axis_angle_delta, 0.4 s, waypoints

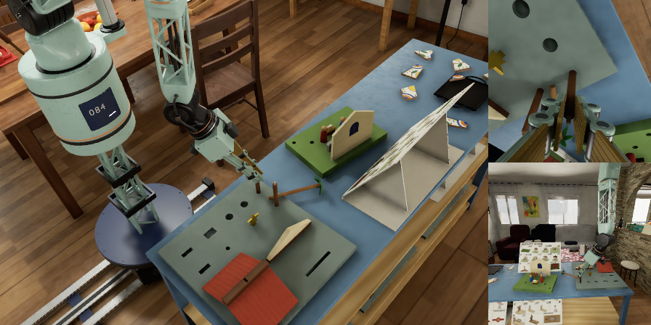R 680 187 109, 33 35 -88, -74 68 0, 12. Camera 1349 -369 1064, -55 43 -72, 70 71 -11

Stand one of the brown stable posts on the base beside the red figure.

position: 0.0 0.3 5.0; rotation: -0.06 0.03 -1.00 0.3; gripper: 0.0
